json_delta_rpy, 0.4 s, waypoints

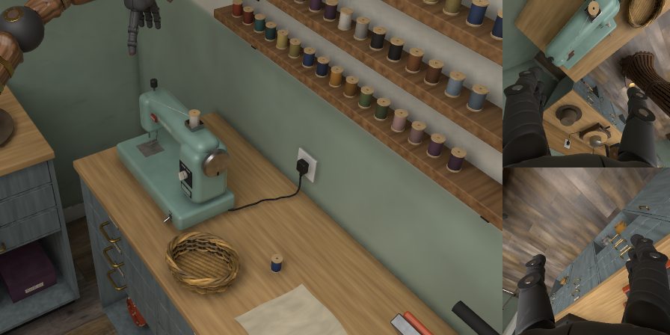R 698 -236 1115, 0 0 -100, 0 100 0, 126, tips 0 -75 145, 23 74 147, 0 74 147, -23 74 147. L 274 852 1419, 0 0 -100, 0 -100 0, 126, tips 0 76 145, 23 -74 147, 0 -74 147, -23 -74 147. Camera 766 -541 2202, -10 76 -64, 98 17 5

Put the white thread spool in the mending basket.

{"right": {"position": {"x": 0.4, "y": 0.2, "z": -0.4}}, "left": {"position": {"x": 9.2, "y": -2.7, "z": -0.4}, "rotation": {"roll": 0.7, "pitch": -0.9, "yaw": 4.0}, "grip": 0.88, "thumb": {"thumb_x": 0.0, "thumb_y": -12.2, "thumb_z": 0.1}, "index": {"index_x": 0.0, "index_y": 12.2, "index_z": 0.0}, "middle": {"middle_x": 0.0, "middle_y": 12.2, "middle_z": 0.0}, "ring": {"ring_x": 0.0, "ring_y": 12.2, "ring_z": 0.0}}}
